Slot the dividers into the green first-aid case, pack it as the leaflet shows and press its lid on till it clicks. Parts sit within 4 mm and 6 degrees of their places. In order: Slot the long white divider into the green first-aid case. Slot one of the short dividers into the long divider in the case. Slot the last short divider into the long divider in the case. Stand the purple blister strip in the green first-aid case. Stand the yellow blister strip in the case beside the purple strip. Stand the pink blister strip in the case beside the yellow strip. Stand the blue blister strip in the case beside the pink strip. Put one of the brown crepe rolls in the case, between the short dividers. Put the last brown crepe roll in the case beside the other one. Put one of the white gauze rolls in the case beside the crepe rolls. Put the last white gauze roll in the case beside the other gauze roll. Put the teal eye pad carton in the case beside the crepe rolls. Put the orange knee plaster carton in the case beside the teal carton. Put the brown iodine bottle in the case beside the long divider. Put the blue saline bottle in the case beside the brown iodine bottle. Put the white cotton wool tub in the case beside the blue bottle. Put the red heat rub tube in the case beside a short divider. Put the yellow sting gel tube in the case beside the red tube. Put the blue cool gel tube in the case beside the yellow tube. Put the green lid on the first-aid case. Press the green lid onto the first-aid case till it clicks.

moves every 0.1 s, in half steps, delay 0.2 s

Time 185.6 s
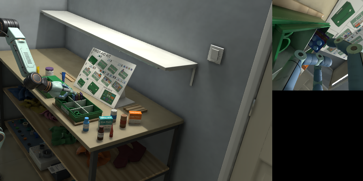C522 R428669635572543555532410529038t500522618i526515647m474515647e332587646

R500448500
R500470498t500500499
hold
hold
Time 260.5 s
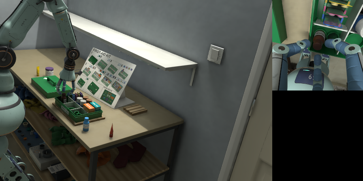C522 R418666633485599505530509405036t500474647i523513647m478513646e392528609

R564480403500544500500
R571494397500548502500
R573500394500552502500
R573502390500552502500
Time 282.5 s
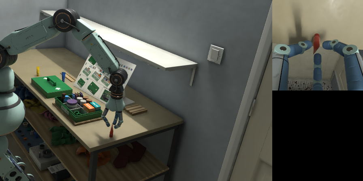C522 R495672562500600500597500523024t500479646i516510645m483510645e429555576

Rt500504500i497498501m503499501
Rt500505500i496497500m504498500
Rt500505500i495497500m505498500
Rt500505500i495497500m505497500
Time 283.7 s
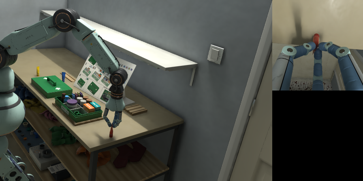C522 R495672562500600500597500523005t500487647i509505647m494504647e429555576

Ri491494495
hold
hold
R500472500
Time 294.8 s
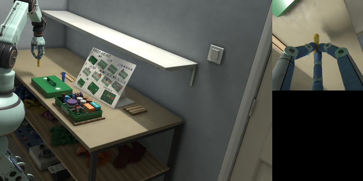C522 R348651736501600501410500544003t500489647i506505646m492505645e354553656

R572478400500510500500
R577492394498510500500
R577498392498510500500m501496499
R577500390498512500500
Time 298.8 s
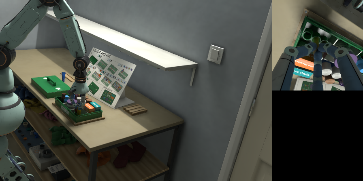C522 R446671597500600502440499580003t500489647i506504646m492505646e405532594

Rt500505497i498496498m500498499
Rt500501500i499500500m501500500
Rt500498500i502501500m498501500
Rt500496500i504502500m496502500
Rt500490499i512506499m489505500
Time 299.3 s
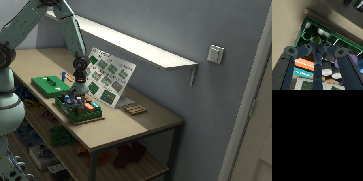C522 R446671597500600502440499580005t500488647i506505647m492506646e405532594

Rt500488499i514507500m488506501
Rt500492499i510505500m492504501
Rt500497500
hold
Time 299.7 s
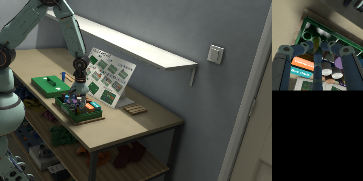C522 R446671597500600502440499580023t500479647i515510646m483510646e405532594

hold
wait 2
R500484500
R500458502
R490442523500502500500
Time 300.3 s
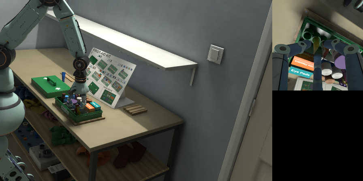C522 R446671597500600502440499580031t500476647i520512646m480511646e404532594

R477440556500506500500
R467450586500510500500
R459472605500512500500
R454490617500514500500
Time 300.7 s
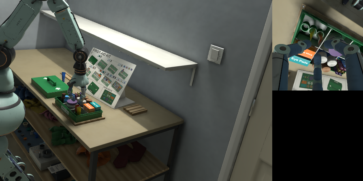C522 R444660603501600502442499582031t500476647i520512646m480511646e394526595

R452498623502516502500
R450500624502516502500
R450502624502516502500
R452502625502516502500
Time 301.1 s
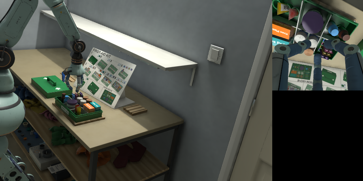C522 R433656631501600501453499588031t500476647i520512646m480511646e386525605

R452502625502516500500
R452502623502516500500
R450502626502516502500
R452502627502516502500
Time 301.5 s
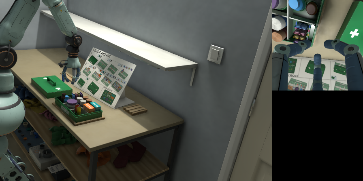C522 R424656654501600501462500593031t500476647i520512646m480511646e385527613

R452502625502516502500
R452502625502516500500
R452504625500516500500
R452504625500514502500
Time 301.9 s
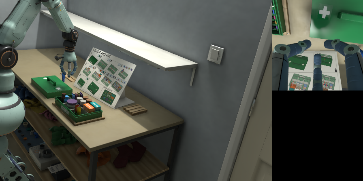C522 R411656684501600500475500597031t500476647i520512646m480511646e382534630

R454504621502514502500
R455508613502514500500
R457514605502514500500
R469522580502510500500
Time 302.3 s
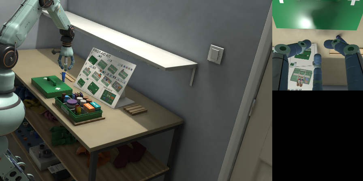C522 R401656711501600500486500599031t500476647i520512646m480511646e378546645

R484532547502506500500
R492528521
R498514506
hold
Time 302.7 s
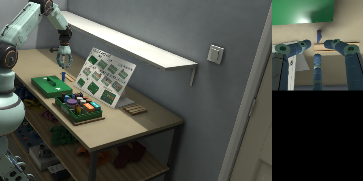C522 R395661726501600499493501600031t500476647i520512646m480511646e376555654

hold
hold
R504522502500498502500
R506542504500496502500
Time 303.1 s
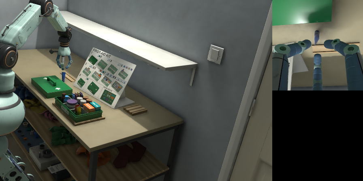C522 R395662726501600500493500600031t500476647i520512646m480511646e376555654

R504548502500496500500
R500538500
R500522498
R500508500
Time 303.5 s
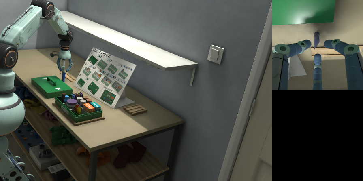C522 R396670726500600500491500600031t500476647i520512646m480511646e378560657

hold
hold
Rt500505500i496498500m504498500
hold
Rt500505500i496497500m504498500
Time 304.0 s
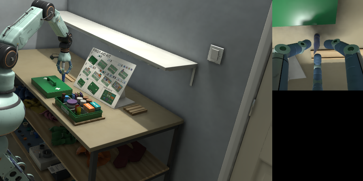C522 R396672726500600500491500600031t500476647i520512646m480511646e378561657

Rt500505500i496497500m504498500
Rt500505500i496497500m504498500
Rt500505500i496498500m504497500
Rt500505500i496498500m504497500
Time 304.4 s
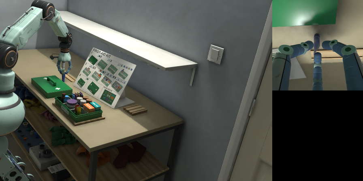C522 R396672726500600500491500600021t500482647i516509646m484509647e378561657

Rt500505500i496498500m504497500
Rt500505500i496497500m505498500
Rt500501499i499499499m502499499
Rt500504497i496497497m505497497
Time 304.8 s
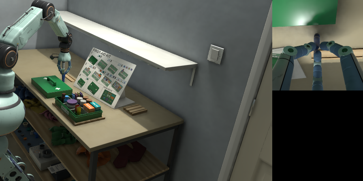C522 R396672726500600500491500600009t500488647i511507647m489506647e378561657

Rt500507496i492495495m507494495
Ri493495496
Rm506496496
Ri497496498
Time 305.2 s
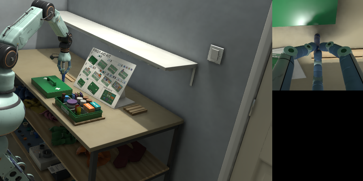C522 R396672726500600500491500600004t500489646i508506645m492506646e378561657

hold
Ri496496497
R500496500
R500472500
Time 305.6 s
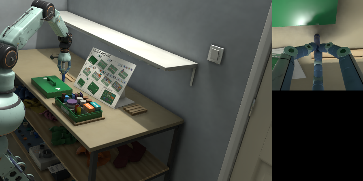C522 R396672726500600500491500600003t500489646i507506645m493506645e378561657

R500444500
R504422494
R509410483498498500500
R520414455498494502500
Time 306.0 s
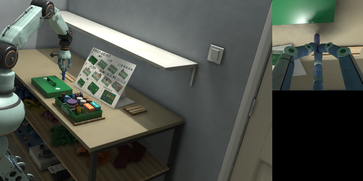C522 R396664726500600500491500600003t500489646i507506645m493506645e377555653

R530426428500492502500
R540452405500490500500
R547476389498488500500
R550490382496486502500
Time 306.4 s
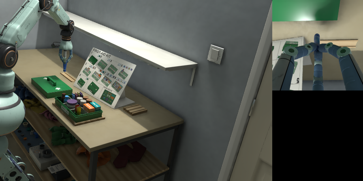C522 R401647715500600501486499599003t500489646i507506645m493506645e378541640

R550496380496486502500
R550500380498486500500
R550500378498486500500
R550500378498488502500
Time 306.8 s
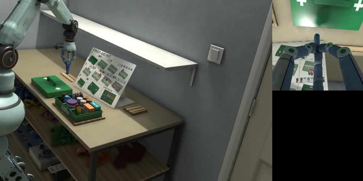C522 R411645689499600500476500597003t500489646i507506645m493506645e380531625

R550500380498488502500
R550498380498486500500
R552498380496486500500
R552500380496486500500
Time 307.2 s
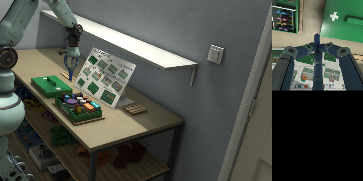C522 R421645665498600499468500595003t500489646i507506645m493506645e381526614

R550500380498486500500
R550500380498488500500
R552500378498488500500
R552500380496486500500
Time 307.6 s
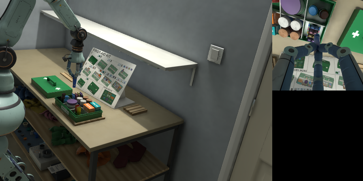C522 R433645635498600499457500590003t500489646i507506645m493506645e382522601

R552502384496486500500
R549508388498488502500
R545516395498488502500
R537532415496490500500
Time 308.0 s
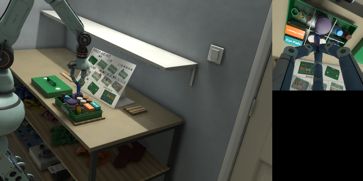C522 R442645613498600498449500586003t500489646i507506645m493506645e384522596

R527548440496494498500
R515554467498496500500
R505546488
R502526498
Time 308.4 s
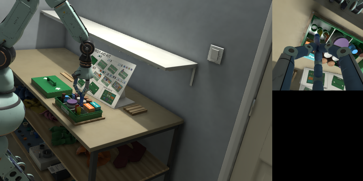C522 R450653593497600497443501582003t500489646i507506645m493506645e396526592

R500508500
hold
hold
R500502500504492496500
